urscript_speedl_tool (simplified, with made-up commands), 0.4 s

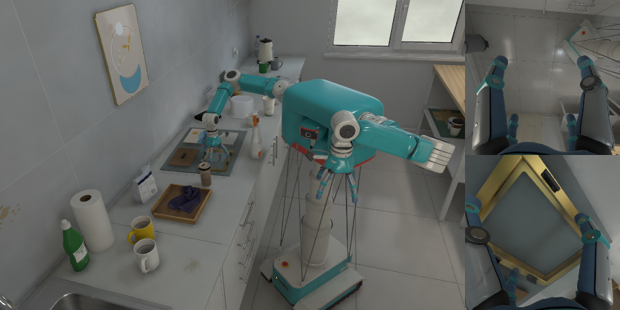R -141 962 1548, 5 99 -11, -20 -9 -98, 126, tips 0 -97 106, 69 0 124, 0 99 106, -70 0 123. L 290 646 828, 0 100 0, -53 0 85, 126, tips 0 73 123, 73 0 123, 0 -73 123, -73 0 123. Base. Camera 1852, -3 53 85, 100 5 0

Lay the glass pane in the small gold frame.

right: speedl(in_tool([-0.006, 0.002, 0.008, 0.00, -0.11, 0.02]), a=5)
right: rq_move(0)
right: set_thumb([0.000, 0.000, 0.000])
right: set_index([0.000, 0.000, 0.000])
right: set_middle([0.000, 0.000, 0.000])
right: set_ring([0.000, 0.000, 0.000])
left: speedl(in_tool([0.000, 0.000, 0.000, 0.00, 0.00, 0.00]), a=5)
left: rq_move(0)
left: set_thumb([0.000, 0.000, 0.000])
left: set_index([0.000, 0.000, 0.000])
left: set_middle([0.000, 0.000, 0.000])
left: set_ring([0.000, 0.000, 0.000])
set_base([0.000, 0.000, 0.000])
